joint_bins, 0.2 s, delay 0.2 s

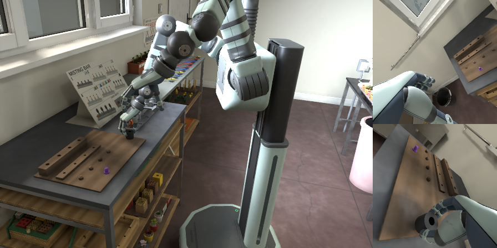R joints 118 -1 10 106 -9 21 -29, 507 -82 40, 0 0 -100, 85 52 -1, 29, tips 13 17 105, 20 59 106, 5 58 105, -8 34 54. L joints 160 -14 -62 125 -56 -16 -18, 408 353 344, 0 0 -100, -100 0 0, 81, tips 13 10 103, 18 -89 104, 3 -89 105, -11 -90 102. Torso joints 710. Base. Camera 349 1122 662, -7 -90 -43, -100 6 5

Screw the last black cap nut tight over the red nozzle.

152 134 125 142 120 113 117 44 128 128 128 128 128 128 128 128 128 128 128 127 128 128 128 128 128 128 128 255 128 128 128 128 128 128 128 128 128 128 128 128 128 128 128 128
